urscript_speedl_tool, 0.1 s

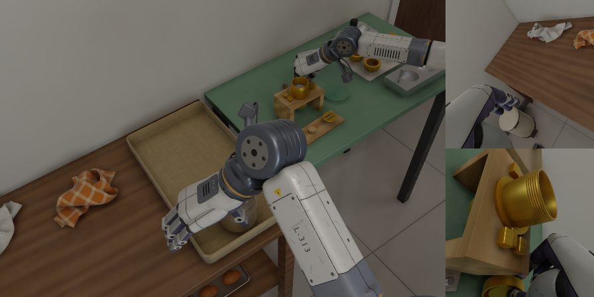R 179 913 1080, -6 90 44, -99 -1 -12, 1, tips 15 33 124, 17 55 126, 6 44 69, -10 40 61, -21 40 55. L -83 595 352, 0 100 0, 100 0 8, 96, tips 15 12 123, 21 -106 124, 4 -106 125, -13 -107 122, -28 -104 102. Base. Camera 965, -8 75 66, 99 10 0

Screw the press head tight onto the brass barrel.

speedl(in_tool([0.000, 0.000, 0.000, 0.00, 0.00, 0.00]), a=5) # right
rq_move(255) # right
set_thumb([0.000, 0.000, 0.000]) # right
set_index([0.000, 0.000, 0.000]) # right
set_middle([0.000, 0.000, 0.000]) # right
set_ring([0.000, 0.000, 0.000]) # right
set_little([0.000, 0.000, 0.000]) # right
speedl(in_tool([0.000, 0.000, 0.000, 0.00, 0.00, 0.00]), a=5) # left
rq_move(0) # left
set_thumb([0.000, 0.000, 0.000]) # left
set_index([0.000, 0.000, 0.000]) # left
set_middle([0.000, 0.000, 0.000]) # left
set_ring([0.000, 0.000, 0.000]) # left
set_little([0.000, 0.000, 0.000]) # left
set_base([0.000, 0.000, 0.00])
